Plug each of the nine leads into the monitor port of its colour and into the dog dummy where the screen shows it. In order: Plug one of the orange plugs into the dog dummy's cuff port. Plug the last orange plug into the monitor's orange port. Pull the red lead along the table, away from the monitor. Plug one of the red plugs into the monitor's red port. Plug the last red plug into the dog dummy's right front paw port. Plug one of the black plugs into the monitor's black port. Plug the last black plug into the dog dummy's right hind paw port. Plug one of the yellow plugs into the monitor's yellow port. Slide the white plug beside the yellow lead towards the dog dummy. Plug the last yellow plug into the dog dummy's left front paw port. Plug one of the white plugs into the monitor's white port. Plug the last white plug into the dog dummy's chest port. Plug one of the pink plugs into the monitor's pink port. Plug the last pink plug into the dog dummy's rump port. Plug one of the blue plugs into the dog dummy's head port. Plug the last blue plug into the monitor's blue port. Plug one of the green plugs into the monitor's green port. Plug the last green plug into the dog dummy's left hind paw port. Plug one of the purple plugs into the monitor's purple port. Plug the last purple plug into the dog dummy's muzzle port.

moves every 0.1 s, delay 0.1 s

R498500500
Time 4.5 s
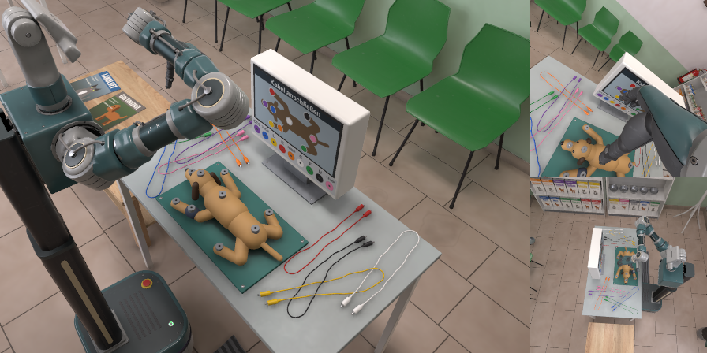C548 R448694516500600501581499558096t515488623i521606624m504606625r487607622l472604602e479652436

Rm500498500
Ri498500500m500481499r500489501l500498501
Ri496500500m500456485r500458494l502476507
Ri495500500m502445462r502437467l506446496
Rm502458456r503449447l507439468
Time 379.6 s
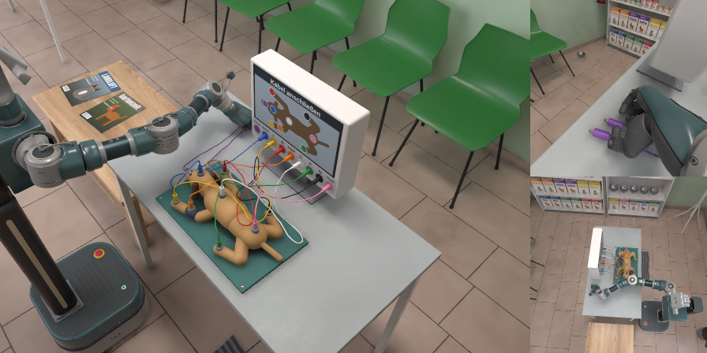C548 R489802593526588539583500444013t517528606i517567608m506544574r490540566l478540559e422746513

R499505499
R502503497
R506501494
R509499492
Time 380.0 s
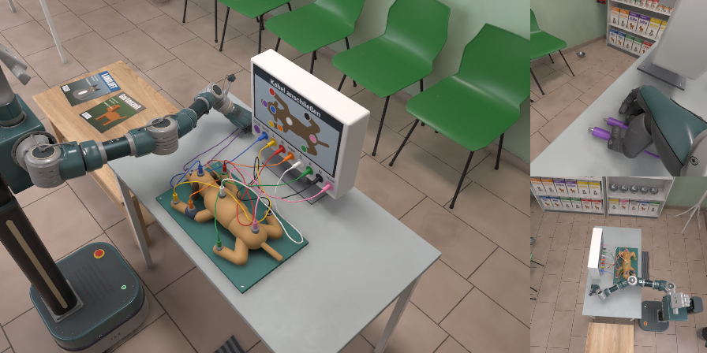C548 R490804592526588539583500444013t517528606i517567608m506544574r490540566l478540559e422747512

R509499493
R504501496
R499503499
R497504501
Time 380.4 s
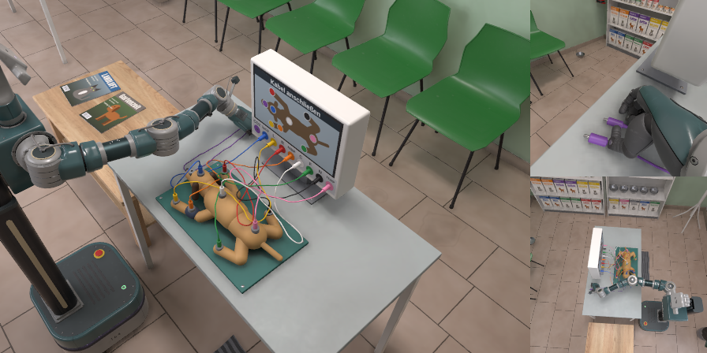C548 R493804590526588539583500444013t517527606i517567608m506544574r490540566l478540559e422748512

R497505501
hold
R498503500t500499501
hold
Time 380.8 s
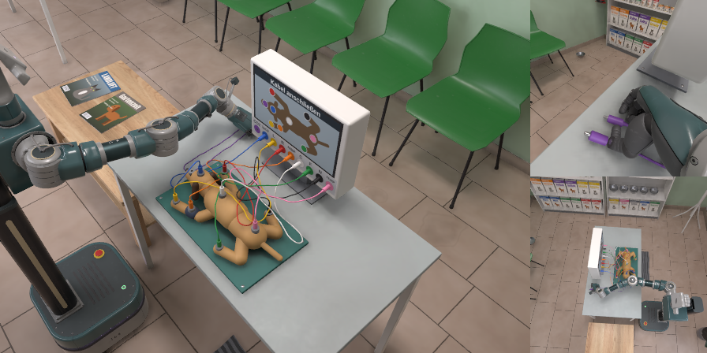C548 R493805590526588539583500444013t518528606i517567608m506544574r490540566l478540559e422748512

Rt499499501
Rt499502501i500498500
Rt499505500i500495500
hold
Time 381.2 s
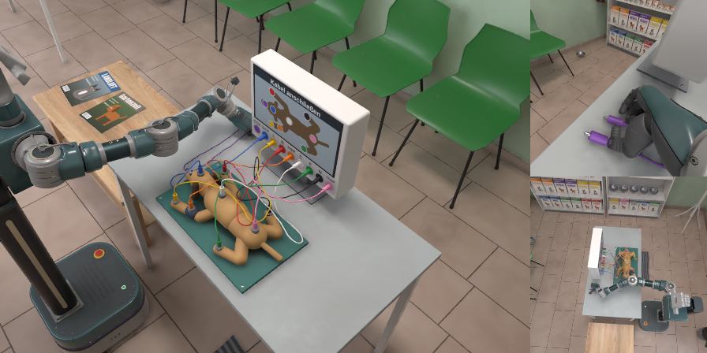C548 R493805590526588539583501444012t518528607i518566608m506544574r490540566l478540559e422748512

Ri501495500
Ri501495500
Rt500502500i501495500
Rt499502500i500495500
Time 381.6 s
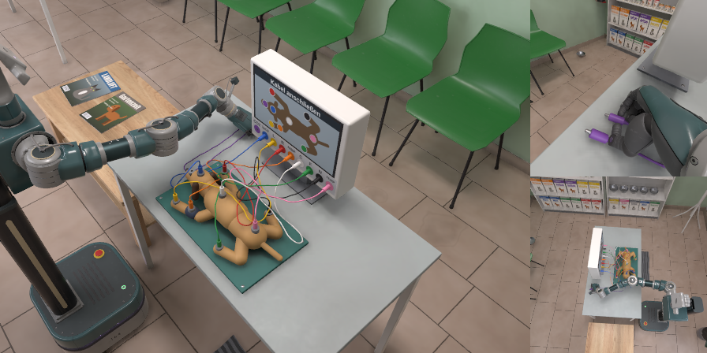C548 R493805591526588539583501444005t518532606i519560608m506544574r490540566l478540559e422748512

Rt500501500i499500500
Rt500505498i501495498m500500499r500500499l501500499
Rt501511495i502490494m500500497r500500497l501500497
Rt501515493i503486492
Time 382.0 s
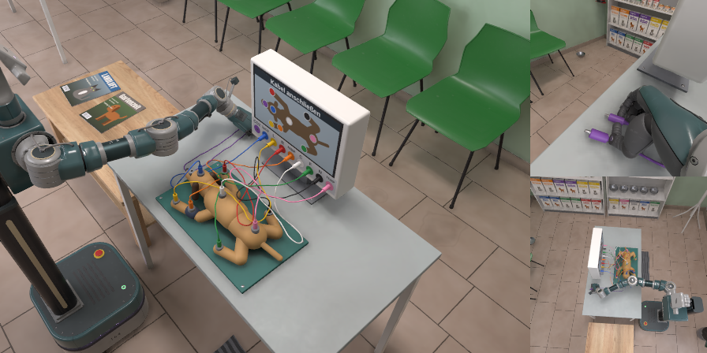C548 R493805591526588539583500444002t518533606i519557607m506544573r490540565l479540558e422748512

Ri503486492m500500497r500500497
Rt501514493m500500497r500500497l500500498
Rm500500497l500500498
Rt501514493m500500497r500500497l500501498
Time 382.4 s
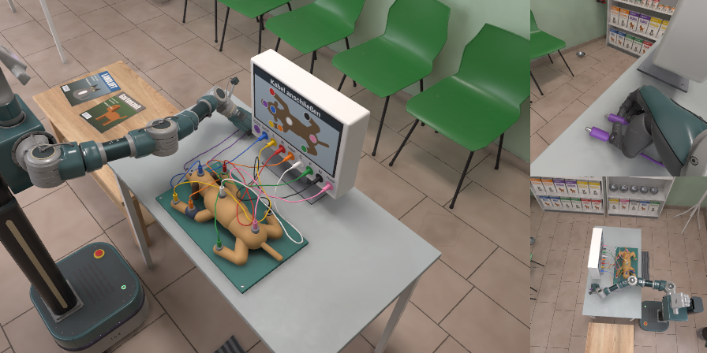C548 R493805591526588539583500444001t518534606i519557607m507544569r490540561l479540555e422748512

hold
R499497499i503486492m500500497r500501497l500501498
R498492499
R496484496i503486492m500500497r500501498l500501498
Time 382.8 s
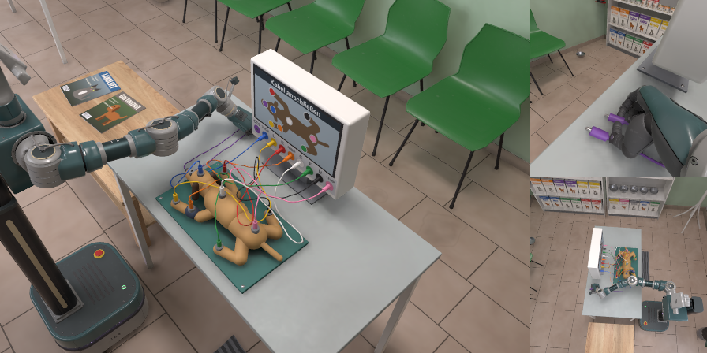C548 R493804590526588539583500444001t518534606i519557608m507544566r490541558l478541553e422748512

R492478492t501509496i502490495m500500497r500501498l500501498
R487468484499501499500t500507497i501493497
R481459478499501498500i501492496m500501498r500501499
R476454473499502497500t501509496i502490495r499501499
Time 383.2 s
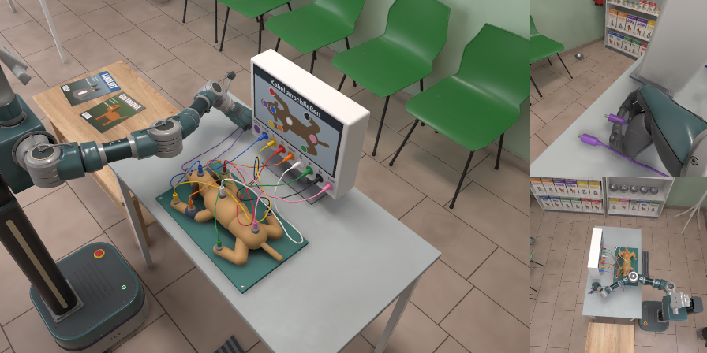C548 R488792585528588538582498443002t518534606i518557608m507544563r490542556l478542551e428740502

R474455470499502497500t501511495i502489494r499502499
R473456470499502497500t501512494i502488493
R473457469499503497500t502514493i503486492
R472458469499503497500t502515492i503485491
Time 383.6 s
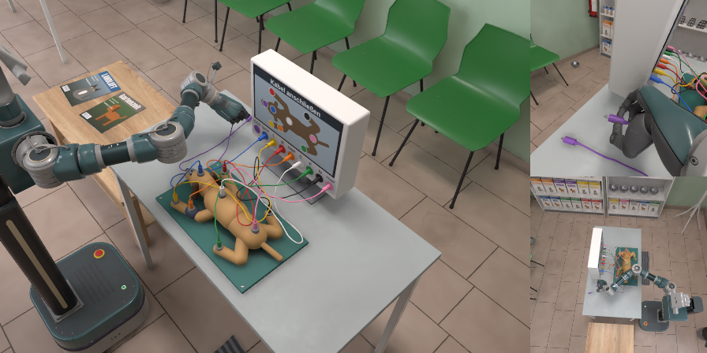C548 R478774572534587537580494440002t517534606i521557608m507545562r490543556l478542551e433730487

R472458468498503497500
R472459467498502497500
R473460466499502497500i503486491
R473462463499503497500e497471471
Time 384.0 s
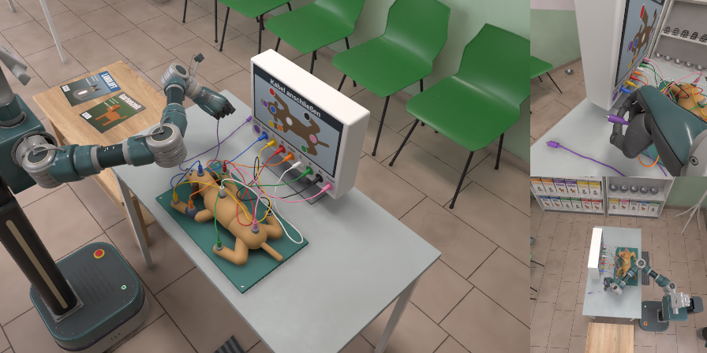C548 R467757558539585534578489438002t517534606i519556608m507545562r490543556l478542551e434723475

R474463461498503497500e492459471
R475465458498503497500e488456467
R477470455498503497500e486462462
R484483451498503497500e485471457
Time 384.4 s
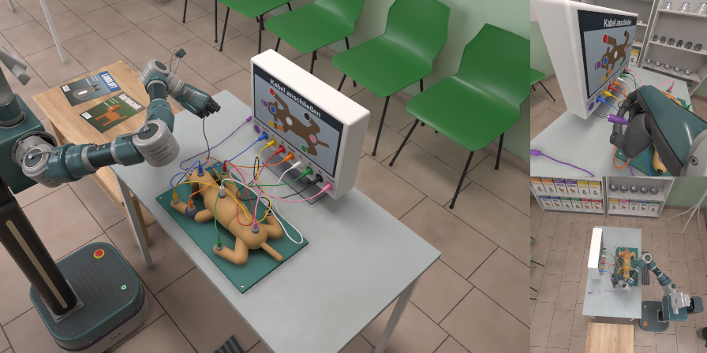C548 R458743541545584531574484435002t517534606i519556608m507545562r490543556l478542551e429706461

R494497450498502498500e486484455
R511515466499502498500e494501470
R527529489499503497500i503487492e503512494
R537537511498503497500t502513493i502488493e509514516
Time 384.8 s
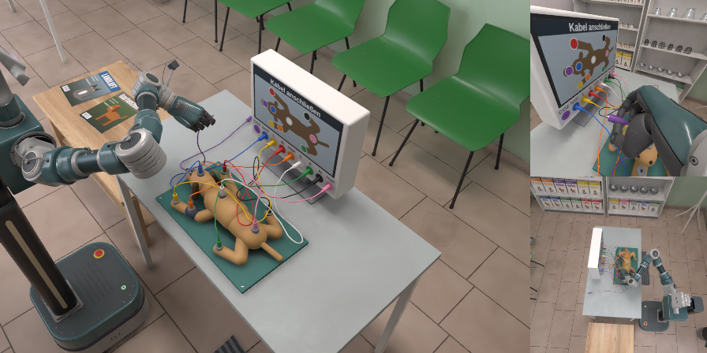C548 R460746526549582529572481433002t517534606i519556608m507545562r490543556l478542551e426703449

R539537522498503497500t502510495i502491495e512517527
R537535525498502496500t502512494i502489494e512519532
R535535525499502496500t503513493i501488493
R532533523499502496500t503515492i502486492
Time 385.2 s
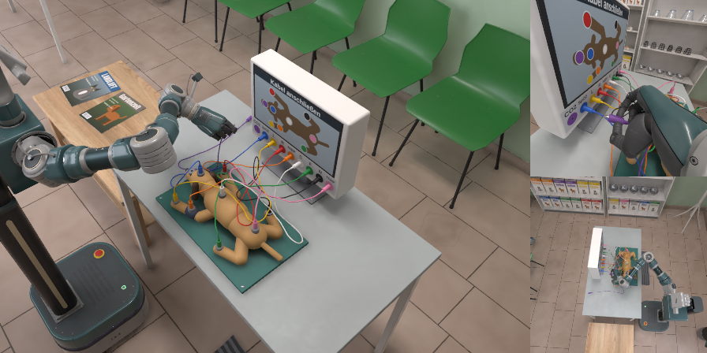C548 R476761535553581525569476431002t517534606i519556608m507545562r490543556l478542551e430710459

R527530521499502497500t502515491i503486491
R520525517
R514520513500501498500
R507512507
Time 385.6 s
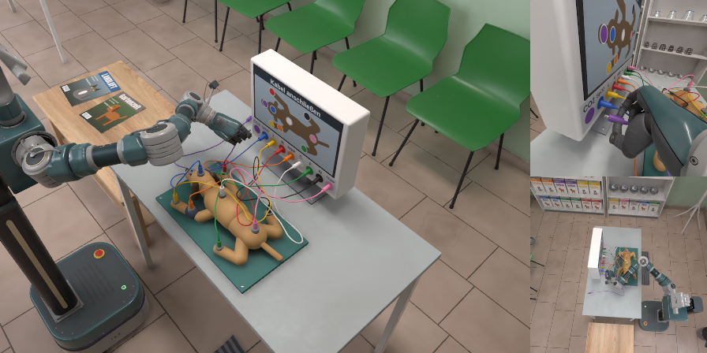C548 R488774543556580522566473430002t518534606i519556608m507545562r490543556l478542551e433717473

Rt502512494i502489494
Rt501508496i501493496
Rt501507496
hold
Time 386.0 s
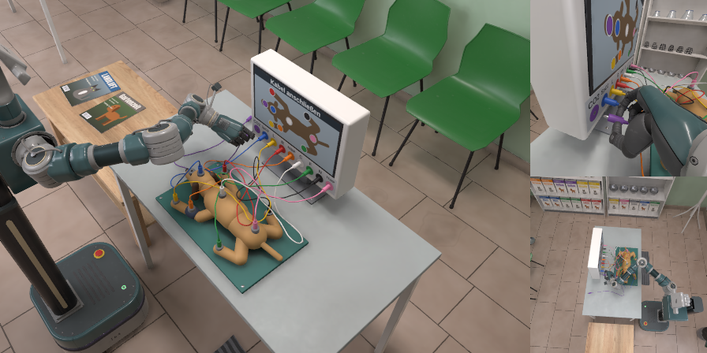C548 R489776543557579522565472429002t518534606i520557608m507545562r490543556l478542551e433718474

R502499503499500501500
R505499506497501503500
R506499507497502503500
R505499506498501502500
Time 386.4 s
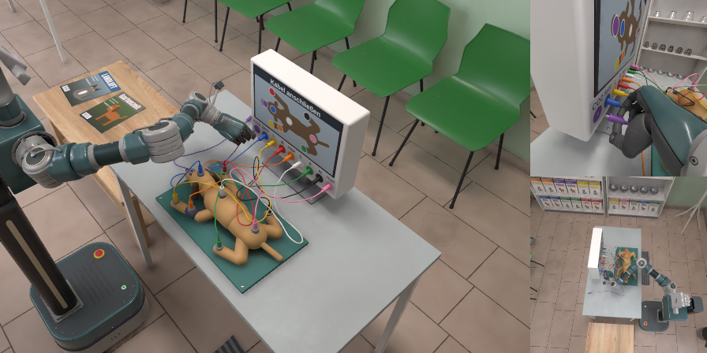C548 R491776545555581519565472430002t518534606i518557608m507545562r490543556l478542551e433718476

R503499504
R502499503
R501499503
R501499503
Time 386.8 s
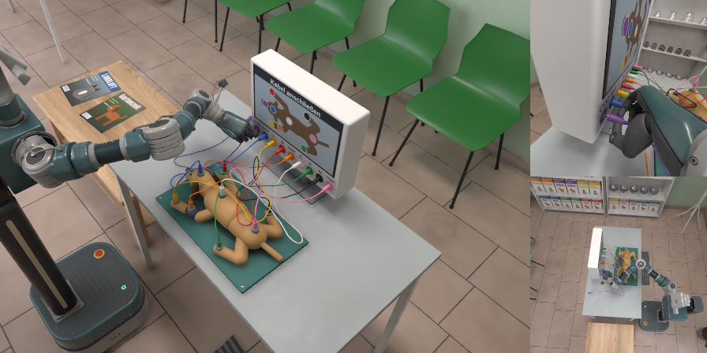C548 R492776547554582518565472430002t518534606i518557608m507545562r490543556l478542551e433719479

R500498504
R498497505
R498497505t502509496i502490495
R499498504500500500500t501510495i502489494
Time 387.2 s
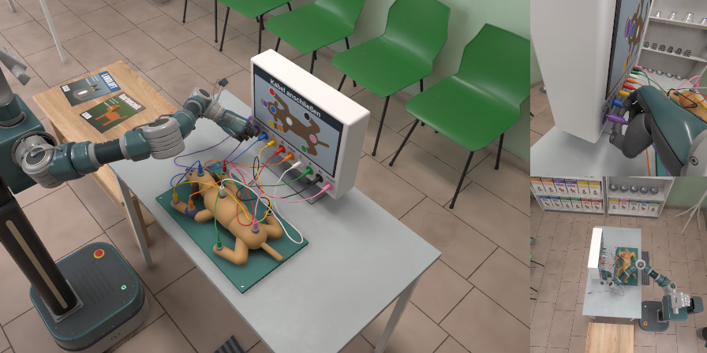C548 R492775548554582518565472429002t518534606i518557608m507545562r490543556l478542551e432719480

Rt502512494i503488493
R499499503t502513493i503486492
Rt502514493i503485491
Ri501484489
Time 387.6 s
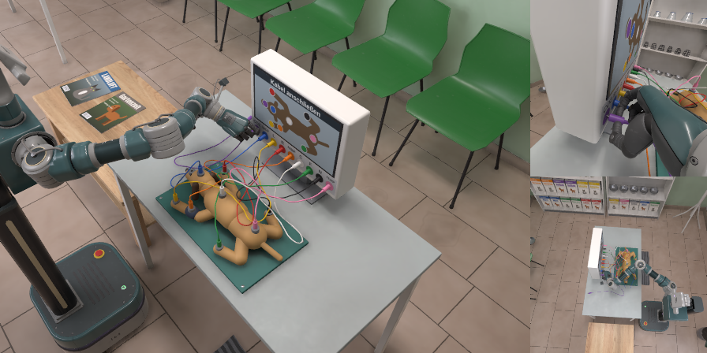C548 R493775548554582518565473429002t518535606i520557609m507545562r490543556l478542551e432719481

Ri503485490
R499498503t503522487i505478484m500500501r500500501
R500498504t503525483i506475480
R502498506t504526482i507474479
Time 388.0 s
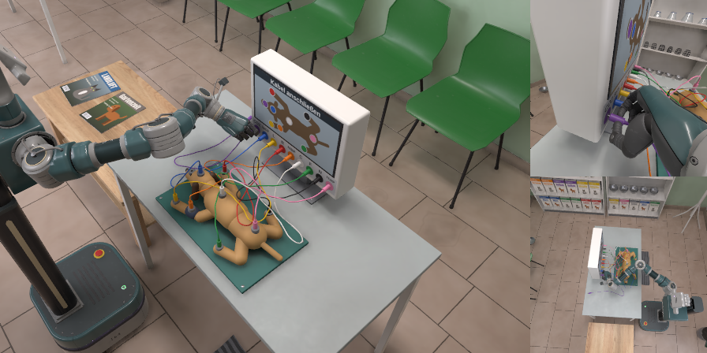C548 R493775548554582518565473429001t518535606i518557609m507545563r490543556l478542551e432719481

R503498508r500500499
R503498509m500500499
hold
hold
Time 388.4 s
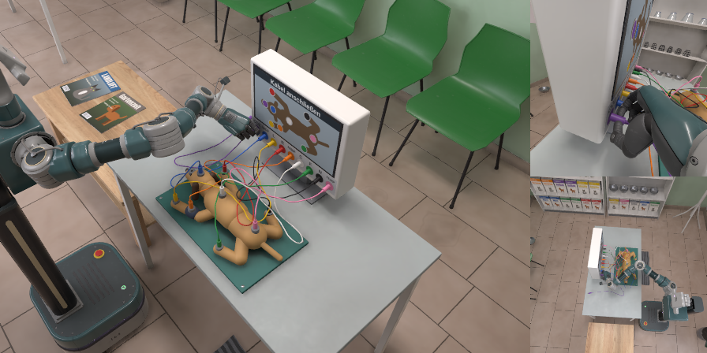C548 R494775549554582518565473429001t518536605i518558609m507545563r490543556l478542551e432719483

R498499501t504523485i506475480
R497499498t503517490i504481487
Rt501506497i502493496
Rt499500500i500501500
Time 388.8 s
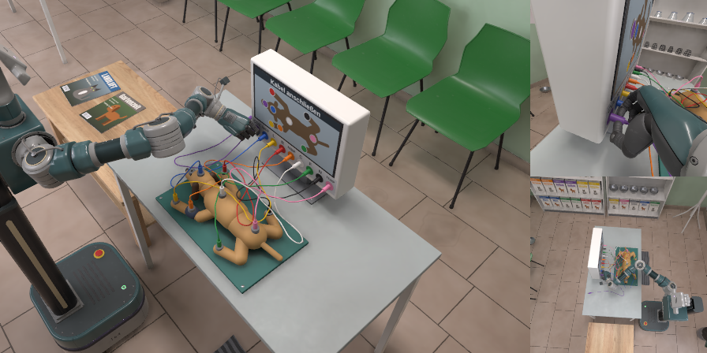C548 R493775549554582518565473429001t518536606i519558609m507545562r490543556l478542551e432719482

R498499501500500500500t499499500
Rt499498500i499501500
Rt500497499i500501499
Rt500494500i499506499m500500502r500499501l500499501
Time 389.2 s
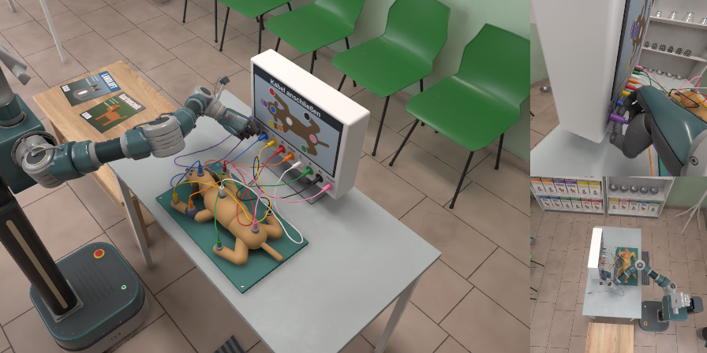C548 R493775549554582518565473429004t518534606i518561609m507545562r490543556l478542551e432719482

Rt500493502i499508499m500499506r500499502l500500503
Rt500496501i499506499m500499508r500498506l500499504
R499499499i500502499m500499507r500499504l501497504
Ri500499500m500500506r500497504l501498505
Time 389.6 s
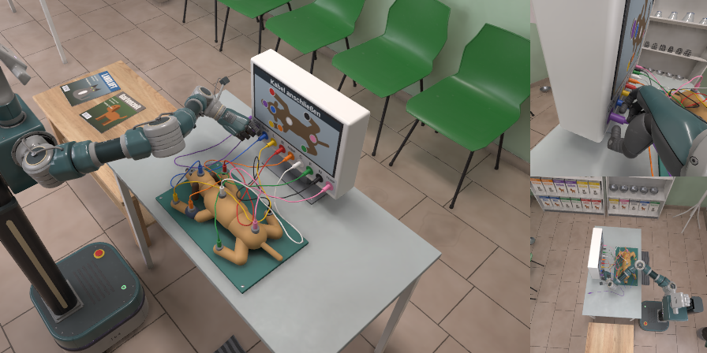C548 R493775549554582518565473429013t517527606i517568608m507544570r490541561l478540555e432719482

R499499499r500498503
Ri500499500r500499503
Rl501500502
Rr500500502
R495493498r500501502
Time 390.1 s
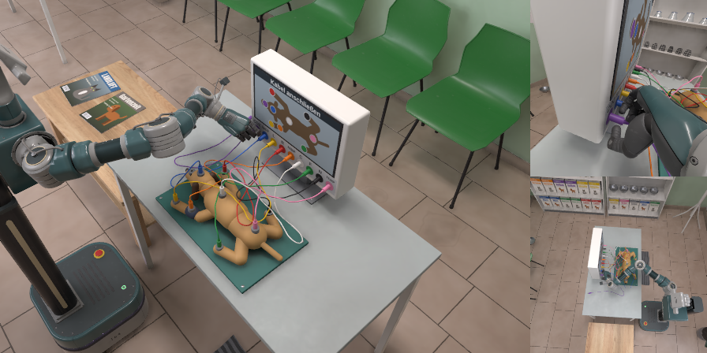C548 R493775549554582518565473429013t518528606i517567608m507544574r490539564l479539559e432719481

R487482496
R479470493501499501500
R473461490502497503500
R470457493502495504500
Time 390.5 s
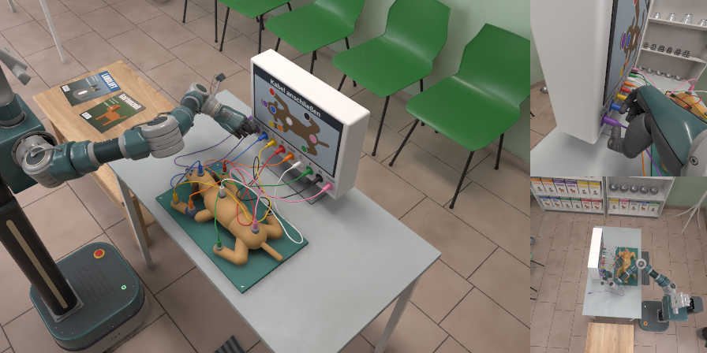C548 R488767547553583519566474430013t518528606i517567608m507544574r490540566l479539560e432713475

R469457503502495504500
R473467520502495504500e493481506
R480480539502495504500
R489496551502495504500
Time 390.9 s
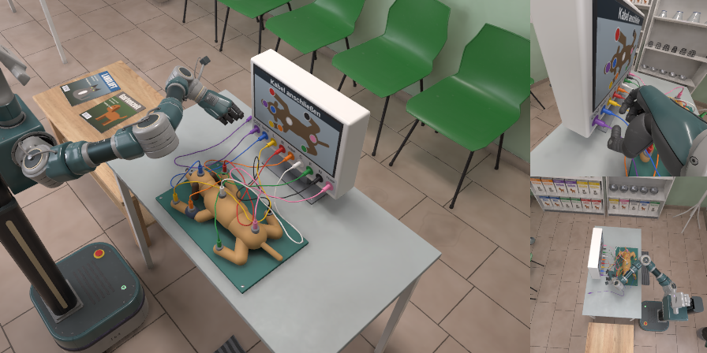C548 R476752551547585526573480434013t518528606i517567608m507544574r490540566l479539560e429705476

R495510553502495504500
R500521548503495504500
R504530543503494504500
R507538537503494504500
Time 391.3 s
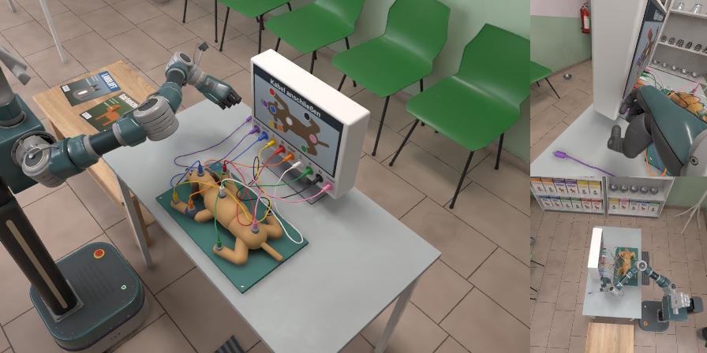C548 R474755570540586531578486438013t518528606i517567608m507544574r490540566l479539560e428708489

R509544532502495504500
R510547527502495504500
R510548525502494504500
R510546522502494504500
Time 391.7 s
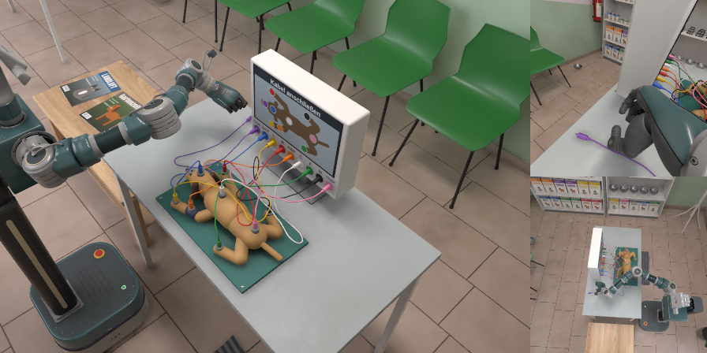C548 R479776585531588537583494445013t518528606i517567608m507544574r490540566l479539560e427722502

R509541519502495503500
R507535514502497503500
R504527509501498502500
R502518505
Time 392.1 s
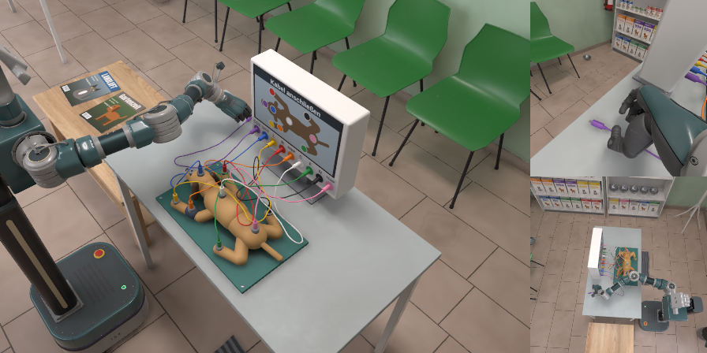C548 R482791593524588540586499450013t518528606i517567608m507544574r490540566l479539560e425730508

hold
R499501500
hold
hold
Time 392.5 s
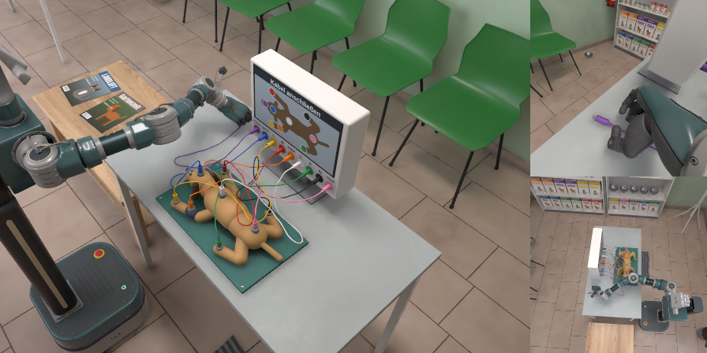C548 R482795594523589540587500451013t518528606i517567608m507544574r490540566l479539560e424734510

R503503505
R507507510501501500500
R509512514500502500500
R509515514500503500500
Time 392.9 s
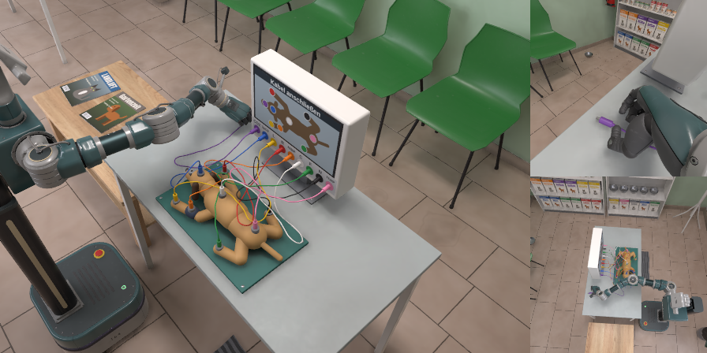C548 R485798597523588541586500450013t518528606i517567608m507544574r490540566l479539560e422736513

R504516509
R500514502
R499510498
R499508498
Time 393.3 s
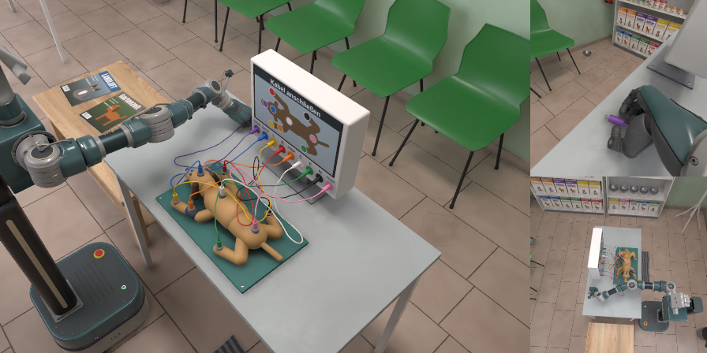C548 R487804600524589540585500448013t518528606i517567608m507544574r490540566l479539560e416743521

R498504500
hold
hold
Rt500502500i500498500
Rt500505500i501495500
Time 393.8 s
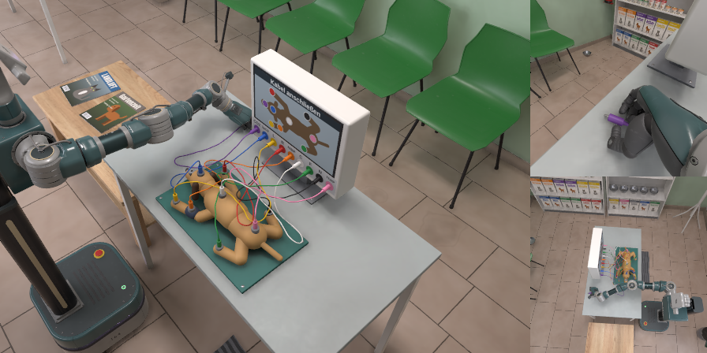C548 R487805600524588540585500448012t518528606i517566607m507544574r490540566l479539560e416744521

hold
Ri500496501
Ri500496501
Rt499501501i500496501
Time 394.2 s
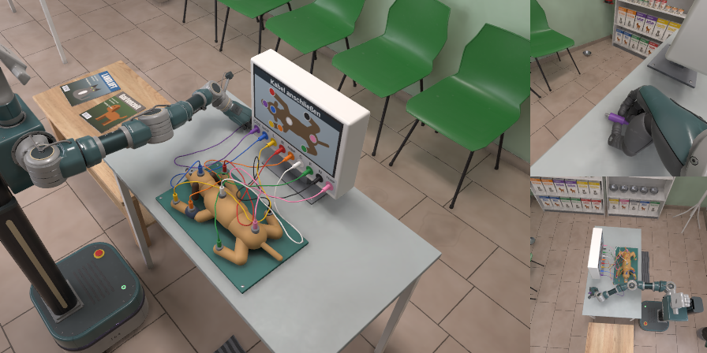C548 R487805600524588540585500448005t518533606i518561608m507544574r490540566l479539560e416744522

Rt499502500i500495500
Rt500499500i500499500
Rt500504497i501495497m500500499r500500499l500500499
R497502500t501510495i502491494m500500497r500500497l500500497
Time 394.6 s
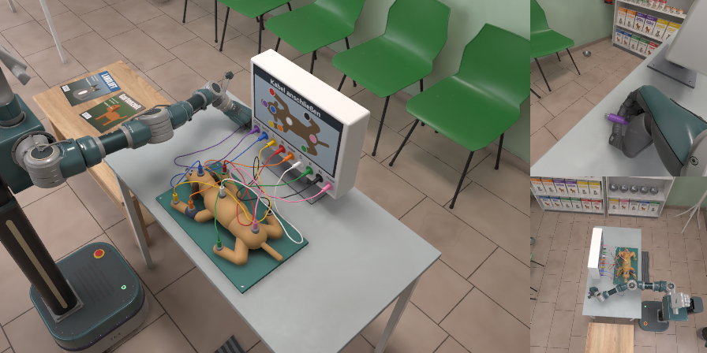C548 R487805600524588540585500448004t518532606i518559608m507544574r490540566l479539560e416744521

Rt501514493i502488493
Rt501512494m500500497r500500497
Rt501513494i502488494m500500497r500500497l501501497
Rm500500497
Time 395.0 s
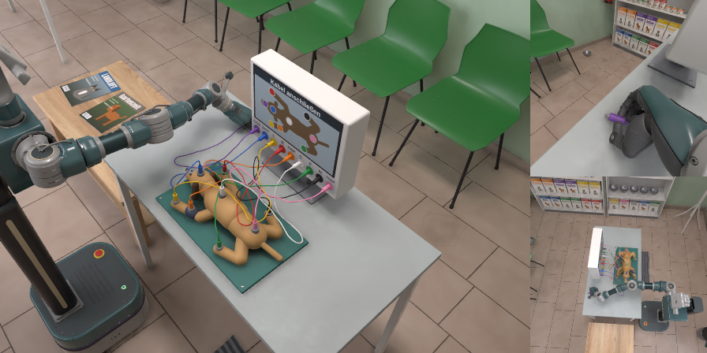C548 R487805600524588540585500448001t518535605i518558606m507544570r490540562l479539557e416744522

Rm500500497r500500497
R498500499i502487494m500500497r500501497l500500498
R498496499
R498490499i501487493m500500497r500501498l500500498
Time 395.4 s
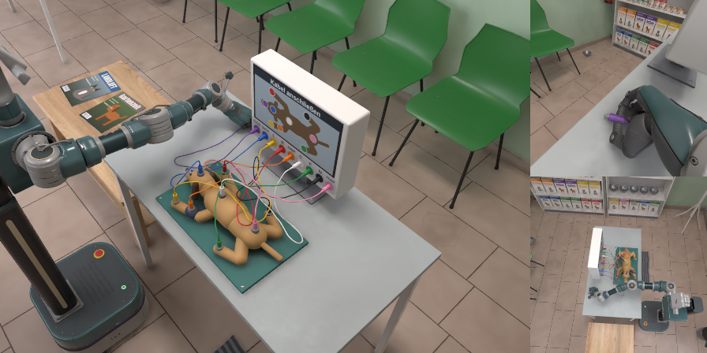C548 R487805600524588540585500448000t517535606i525556607m507544566r490541558l479540553e416744521

R497482499t503512494i496490494r500501498l500501498
R497474497498499500500t504507496i496494496m500501497
R496462493494494503500t503505497i500495497
R495450491489489506500r499501499l500501499
